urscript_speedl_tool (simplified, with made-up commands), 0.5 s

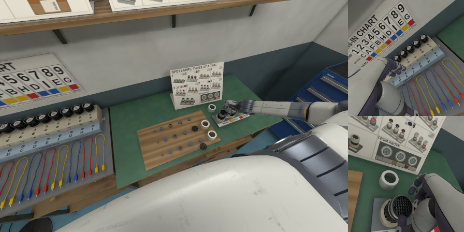R 352 652 491, -13 99 3, 9 -2 100, 30, tips 16 16 107, 16 78 108, 6 43 68, -10 41 60, -22 41 54. L -571 346 89, 0 100 0, 37 0 -93, 96, tips 15 12 123, 21 -106 124, 4 -106 125, -13 -107 122, -28 -104 102. Base. Head -22 55. Camera 746, 0 82 57, 100 0 0

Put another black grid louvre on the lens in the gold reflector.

right: speedl(in_tool([0.002, 0.001, -0.010, 0.00, 0.00, 0.00]), a=5)
right: rq_move(174)
right: set_thumb([0.000, 0.000, 0.000])
right: set_index([0.000, 0.000, 0.000])
right: set_middle([0.000, -0.001, 0.006])
right: set_ring([0.000, -0.001, 0.005])
right: set_little([0.002, -0.004, 0.008])
left: speedl(in_tool([0.000, 0.000, 0.000, 0.00, 0.00, 0.00]), a=5)
left: rq_move(0)
left: set_thumb([0.000, 0.000, 0.000])
left: set_index([0.000, 0.000, 0.000])
left: set_middle([0.000, 0.000, 0.000])
left: set_ring([0.000, 0.000, 0.000])
left: set_little([0.000, 0.000, 0.000])
set_base([0.000, 0.000, 0.000])
set_head([0.00, 0.00])
